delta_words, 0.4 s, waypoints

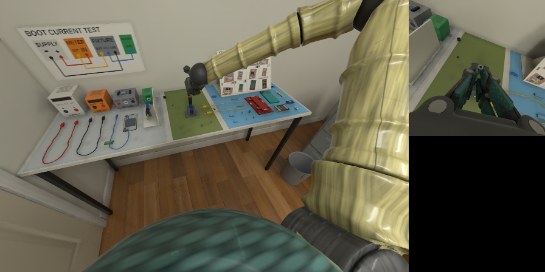R -78 398 714, -27 67 69, 93 0 37, 8. Base. Camera 1371, 0 73 68, 100 0 0

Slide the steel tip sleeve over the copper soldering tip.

R right 1 down 8 near 1 close 8 B500500500
